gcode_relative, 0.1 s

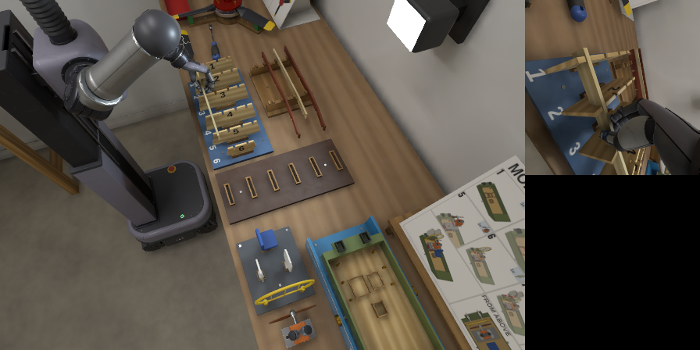R 353 -42 72, -10 -41 -91, 99 5 -13, 1, tips 14 35 104, 18 49 103, 4 48 101, -10 55 102. Base. Camera 333 -822 843, 12 46 -88, 95 -32 -4

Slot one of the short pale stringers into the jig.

G91 G1 X0.0 Y0.0 Z0.0 A0.0 B0.0 C0.0 S0.0
M100 (thumb) -0.1 -5.8 2.5
M100 (index) -0.3 2.3 0.7
M100 (middle) -0.3 1.7 0.3
